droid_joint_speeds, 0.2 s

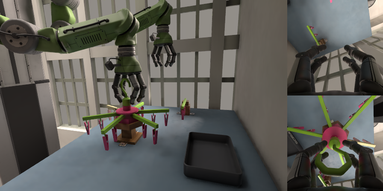R joints -44 22 33 49 133 130 -1, 459 167 148, 0 0 -100, -100 4 0, 38, tips 19 -27 147, 18 27 146, -18 27 146, -18 -27 147. L joints 38 -6 83 37 62 -151 14, 432 478 258, 0 0 -100, -98 17 0, 45, tips 18 31 147, 18 -30 146, -18 -30 146, -18 30 146. Torso joints 802. Base. Camera 837 -264 283, -57 79 -21, 81 58 -5

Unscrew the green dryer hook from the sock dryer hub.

[0.07, 0.18, -0.34, 0.20, -0.03, 0.05, 2.04, 0.70, 0.000, 0.000, 0.000, 0.000, 0.000, 0.000, 0.000, 0.000, 0.000, 0.000, 0.000, 0.000, 0.00, 0.00, 0.00, 0.00, 0.00, 0.00, 0.00, 0.64, 0.000, 0.000, 0.000, 0.000, 0.000, 0.000, 0.000, 0.000, 0.000, 0.000, 0.000, 0.000, 0.000, 0.000, 0.000, 0.00]
